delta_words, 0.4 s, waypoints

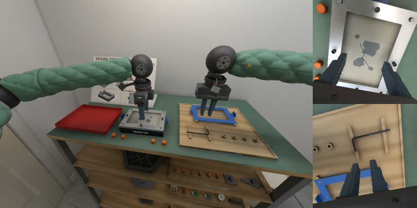R 209 276 392, 0 100 0, -99 0 17, 20. L -57 307 436, 0 100 0, 16 0 99, 66. Base. Camera 379, 0 51 86, 100 0 0

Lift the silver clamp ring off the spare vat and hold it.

R right 0 L down 22 tipaway 0 B500500500
